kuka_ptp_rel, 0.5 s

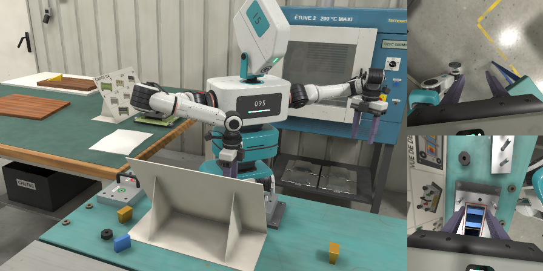R joints 123 52 -121 133 -79 74 27, 327 -203 973, 1 0 -100, -73 68 0, 63. L joints 131 88 -105 121 -74 112 -40, 310 400 1085, 0 0 -100, 97 24 0, 64. Torso joints 386. Base. Camera 1341 -697 1622, -87 33 -37, 35 94 1

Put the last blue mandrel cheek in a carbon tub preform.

R: PTP_REL {A1 1.97, A2 1.17, A3 1.50, A4 -0.29, A5 2.78, A6 2.30, A7 -1.47}
L: PTP_REL {A1 0.03, A2 0.04, A3 0.02, A4 0.06, A5 0.02, A6 0.03, A7 0.03}
